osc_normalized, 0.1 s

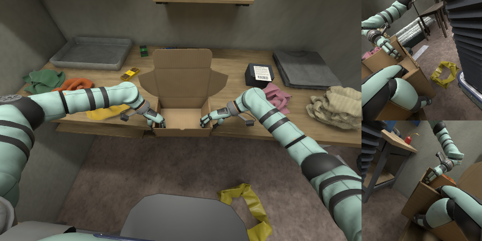R 466 -81 827, -22 23 -95, -2 97 24, 22, tips 12 35 103, 17 68 106, 4 70 105. L 437 148 815, -24 1 -97, -1 100 1, 3, tips 11 -28 104, 14 -44 103, 3 -43 104. Base. Head 6 49. Camera 125 8 1373, 56 6 -83, 10 -100 -1

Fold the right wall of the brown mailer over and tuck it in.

[0.000, 0.000, 0.000, 0.000, 0.000, 0.000, 0.83, 0.000, 0.000, 0.000, 0.000, 0.000, 0.000, 0.000, 0.000, 0.000, 0.000, 0.000, 0.000, 0.000, 0.000, 0.000, 1.00, 0.000, 0.000, 0.000, 0.000, 0.000, 0.000, 0.000, 0.000, 0.000, 0.000, 0.000, 0.000, 0.000, 0.000]
